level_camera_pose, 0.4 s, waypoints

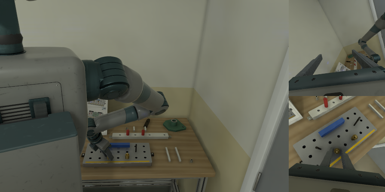R -153 764 894, 28 90 33, 76 0 -65, 34. L -595 190 924, 87 7 50, 44 35 -83, 128. Base. Camera 805, 2 41 91, 100 -6 0
R462691474528590533576500435034 L351547481587507550544535417128 B500500500

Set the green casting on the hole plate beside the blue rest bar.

R463683475529590533576500435034
